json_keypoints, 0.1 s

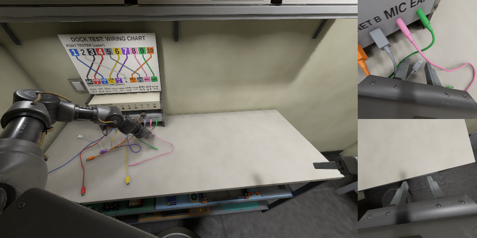R 473 -400 244, 41 14 -90, 34 -94 1, 50. L 582 351 26, 50 -21 -84, -39 -92 0, 40. Base. Camera 129 24 656, 70 21 -69, 29 -96 0
{"right": {"points": [423.9, -416.7, 352.1, 461.1, -366.8, 243.7, 485.0, -432.7, 244.2]}, "left": {"points": [521.8, 376.2, 127.0, 570.1, 323.7, 26.0, 593.5, 378.8, 26.3]}, "base": [0.0, 0.0, 0.000]}

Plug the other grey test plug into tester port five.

{"right": {"points": [424.0, -416.5, 352.2, 461.1, -366.6, 243.8, 485.0, -432.5, 244.2]}, "left": {"points": [522.0, 376.3, 126.8, 570.9, 325.2, 25.8, 593.1, 377.5, 26.0]}, "base": [0.1, 0.0, 0.000]}
